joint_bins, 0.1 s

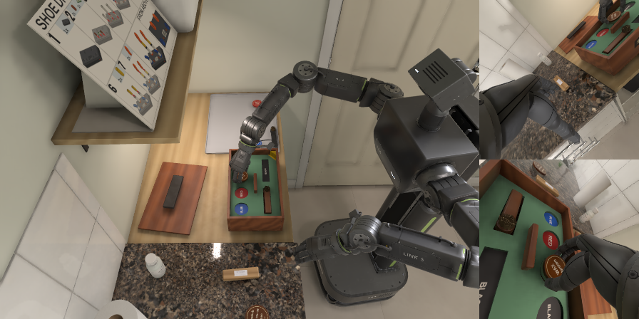R joints 99 32 -109 79 101 -42 -10, 628 -98 88, 4 -7 -100, 62 79 -3, 43, tips 13 10 105, 20 65 105, 5 66 105, -9 35 48, -18 34 43. L joints -15 118 17 124 91 -43 36, 469 285 191, 0 0 -100, -97 25 0, 81, tips 13 10 103, 18 -89 104, 3 -90 105, -11 -90 102, -24 -88 86. Torso joints 733. Base. Camera 705 624 1088, -6 -62 -78, -99 14 -3

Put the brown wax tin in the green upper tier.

126 128 130 126 131 128 126 90 128 128 128 128 128 128 128 128 128 128 128 128 128 128 128 128 128 128 128 128 128 128 255 128 128 128 128 128 128 128 128 128 128 128 128 128 128 128 128 128 128 128
